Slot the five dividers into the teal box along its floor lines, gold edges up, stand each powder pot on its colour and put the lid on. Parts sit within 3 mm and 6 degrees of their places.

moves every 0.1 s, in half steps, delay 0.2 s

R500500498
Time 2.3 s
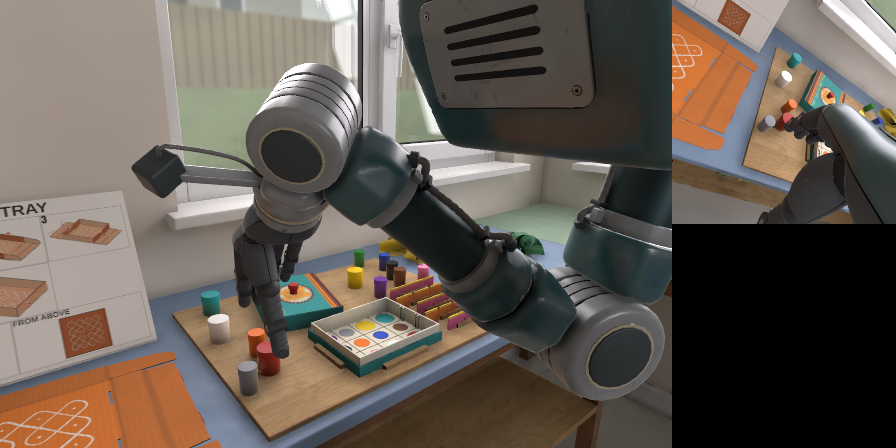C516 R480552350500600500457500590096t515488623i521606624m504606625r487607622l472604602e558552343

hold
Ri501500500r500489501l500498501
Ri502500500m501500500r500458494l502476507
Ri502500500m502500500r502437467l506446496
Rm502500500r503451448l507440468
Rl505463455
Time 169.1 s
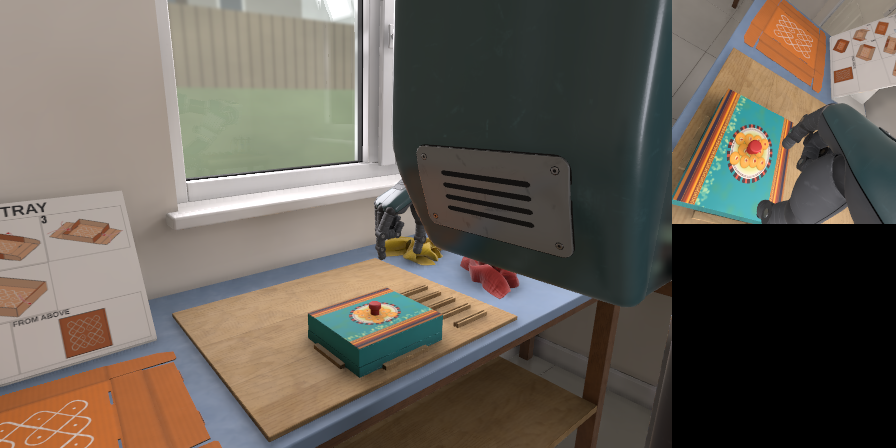C516 R527564436500600497411499454040t515509624i515584626m506544574r490540566l478539560e624505427

hold
hold
hold
hold
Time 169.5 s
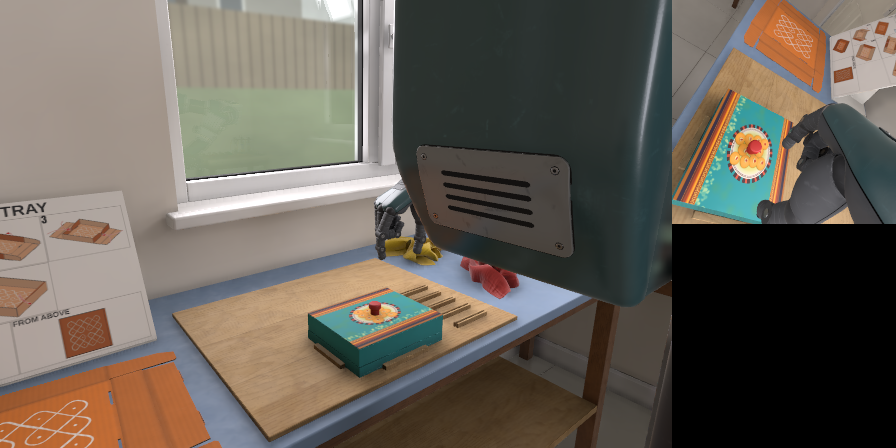C516 R527564436500600497411499454040t515509624i515584626m506544574r490540566l478539560e624505427

done
